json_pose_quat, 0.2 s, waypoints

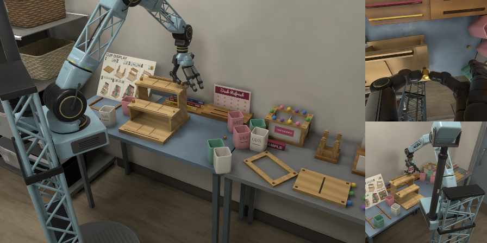R 702 167 251, -11 -11 -99, 34 -94 7, 14, tips 0 -21 157, 30 106 170, 0 16 160, -30 110 169. Base. Camera -137 -1249 1020, 43 74 -52, 85 -52 -3
{"arm": {"position": [0.702, 0.167, 0.251], "rotation": [0.047, 0.982, 0.169, -0.064], "gripper": 0.014, "thumb": [0.000, -0.021, 0.157], "index": [0.030, 0.106, 0.170], "middle": [0.000, 0.016, 0.160], "ring": [-0.030, 0.110, 0.169]}, "base": [0.000, 0.000, 0.000]}

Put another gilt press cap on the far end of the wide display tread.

{"arm": {"position": [0.700, 0.166, 0.246], "gripper": 0.000, "thumb": [0.000, -0.019, 0.157], "middle": [0.000, 0.013, 0.158], "ring": [-0.030, 0.115, 0.165]}}
